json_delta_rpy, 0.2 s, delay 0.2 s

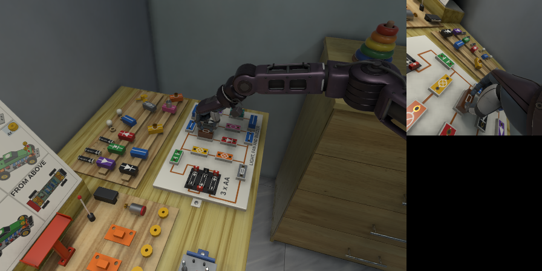R 543 -520 56, 0 0 -100, 99 -16 0, 9, tips 13 24 104, 13 53 104, 5 37 62, -8 34 55, -18 33 50. Base. Camera 502 37 568, 6 -71 -70, -99 -11 2

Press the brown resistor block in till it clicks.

{"arm": {"position": {"x": -2.7, "y": 0.8, "z": -7.2}, "grip": 0.19, "thumb": {"thumb_x": 0.0, "thumb_y": -1.0, "thumb_z": 0.5}, "index": {"index_x": -0.5, "index_y": 1.5, "index_z": 0.9}}}
